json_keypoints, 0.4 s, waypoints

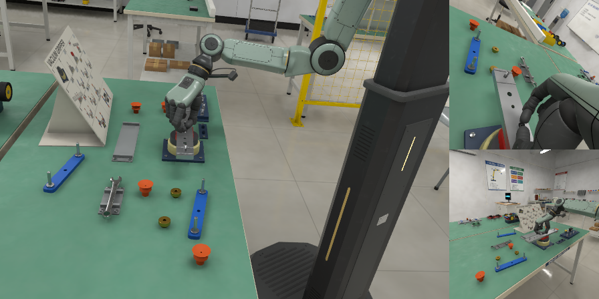R 276 447 892, -2 4 -100, -35 94 5, 0, tips 23 42 129, 27 67 132, 8 54 76, -13 51 68. Base. Camera -645 1004 1432, 69 -54 -48, -56 -82 11
{"arm": {"points": [278.5, 442.0, 1011.4, 279.3, 437.7, 891.0, 272.3, 456.5, 892.0], "thumb": [23.1, 41.7, 128.9], "index": [27.2, 67.3, 131.6], "middle": [7.8, 54.0, 76.4], "ring": [-13.4, 51.1, 67.6]}, "base": [0.0, 0.0, 0.000]}

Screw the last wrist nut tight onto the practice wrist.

{"arm": {"points": [275.2, 439.0, 1009.2, 274.0, 434.5, 888.8, 276.7, 454.8, 889.8], "thumb": [23.9, 52.8, 123.0], "index": [27.3, 55.5, 124.6], "middle": [7.8, 53.9, 76.3], "ring": [-13.4, 51.4, 66.8]}}
